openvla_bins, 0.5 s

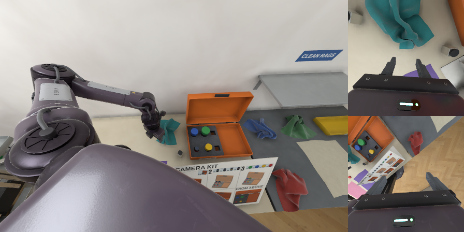R 463 93 173, 0 58 81, 85 43 -30, 110. L -103 128 690, 1 58 81, 79 49 -36, 55. Base. Head 32 54. Camera 733, 0 -58 -81

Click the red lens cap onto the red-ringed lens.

128 128 128 128 128 128 255 51 142 129 127 105 94 128 128 128 128 128 128
